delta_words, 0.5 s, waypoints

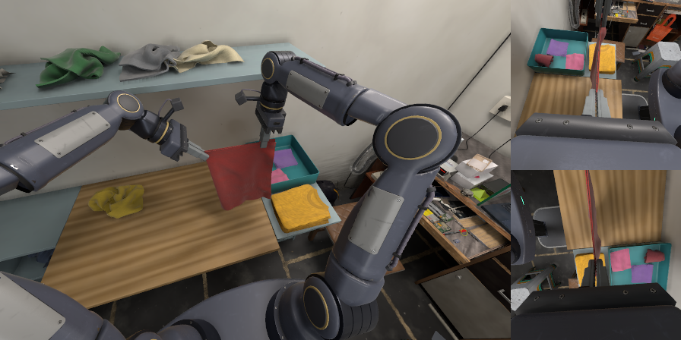R 25 379 471, -15 99 -4, -27 -1 96, 3. L -157 384 419, 63 76 18, 28 -1 -96, 2. Base. Camera 1571, 0 73 68, 100 0 0

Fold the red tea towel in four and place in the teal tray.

R left 1 tipaway 0 close 3 L left 2 tipaway 0
